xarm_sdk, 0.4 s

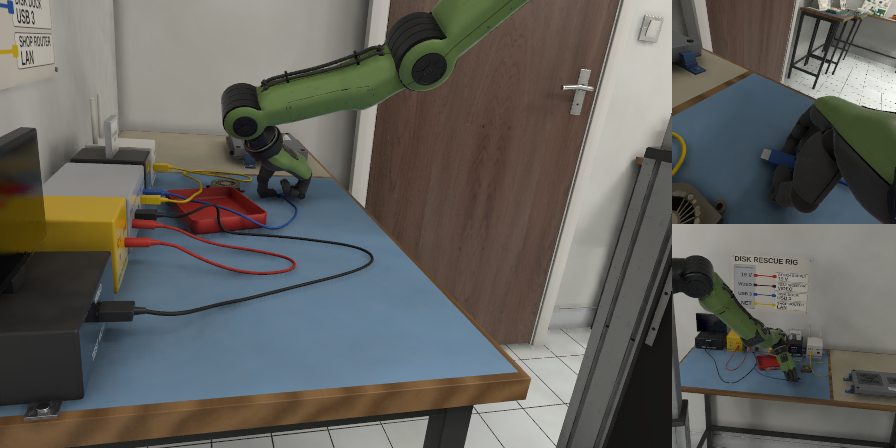R 329 -567 -3, -3 -38 -92, -100 5 1, 6, tips 18 30 106, 19 59 109, 6 44 74, -10 40 66. Base. Camera 722 258 268, -51 -80 -33, -86 51 10
arm.set_servo_cartesian([328.7, -566.7, -3.4, 179.1, -22.4, -92.6])
arm.set_gripper_position(56)
arm.move_thumb(17.6, 30.0, 106.4)
arm.move_index(18.6, 58.7, 108.5)
arm.move_middle(6.5, 44.0, 74.3)
arm.move_ring(-10.3, 40.1, 65.6)
base.move(0.0, 0.0, 0.0)

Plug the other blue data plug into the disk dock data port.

arm.set_servo_cartesian([326.6, -567.3, -4.6, 179.0, -22.3, -92.6])
arm.set_gripper_position(0)
arm.move_thumb(17.7, 35.1, 103.7)
arm.move_index(18.7, 53.4, 105.6)
arm.move_middle(6.5, 44.0, 71.3)
arm.move_ring(-10.3, 40.1, 62.6)
